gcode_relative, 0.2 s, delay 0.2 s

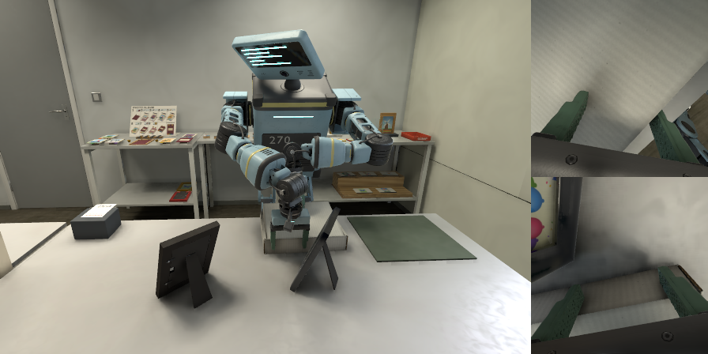R 588 -65 41, -14 0 -99, 3 -100 0, 88. L 410 -17 88, 19 7 -98, -91 -36 -20, 72. Base. Camera 1368 -174 536, -95 4 -32, 5 100 0

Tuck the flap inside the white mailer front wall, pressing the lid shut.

T2 G91 G1 X0.0 Y0.0 Z0.0 A0.1 B-0.2 C0.0 S70.8
